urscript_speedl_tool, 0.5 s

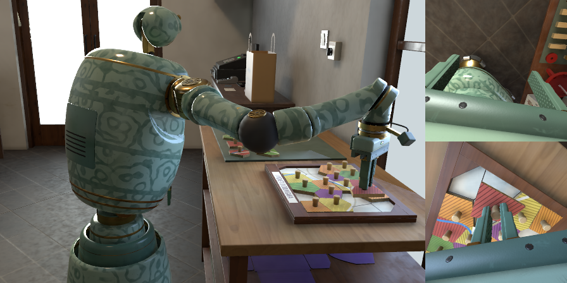R 380 359 903, 0 100 1, -68 0 -73, 14. L -242 752 1620, 0 100 -1, 100 0 -8, 110. Base. Camera 1243, 0 28 96, 100 -2 0

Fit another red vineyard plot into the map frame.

speedl(in_tool([0.012, 0.008, 0.015, 0.00, 0.01, 0.04]), a=5) # right
rq_move(255) # right
speedl(in_tool([0.000, 0.000, 0.000, 0.00, 0.00, 0.00]), a=5) # left
rq_move(0) # left
set_base([0.000, 0.000, 0.000])
